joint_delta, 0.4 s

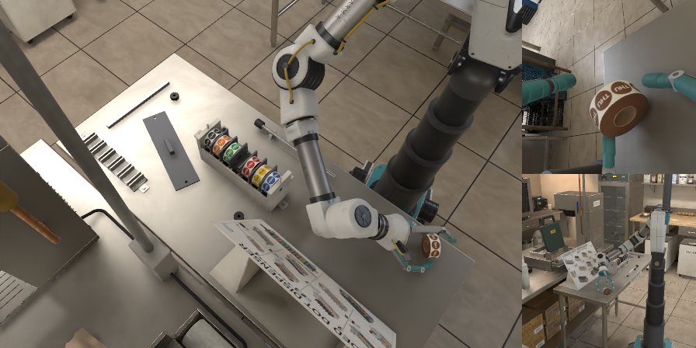R joints 36 30 -71 75 -71 64 -100, 354 90 41, -40 73 -55, 26 -49 -83, 79, tips 0 -46 199, 40 23 200, -39 22 199. Torso joints 537. Base. Camera 855 -137 998, -43 -22 -88, -48 87 1

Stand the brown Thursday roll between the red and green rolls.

R533513474559435475590501t500500500i500500500m500500500 B500500500
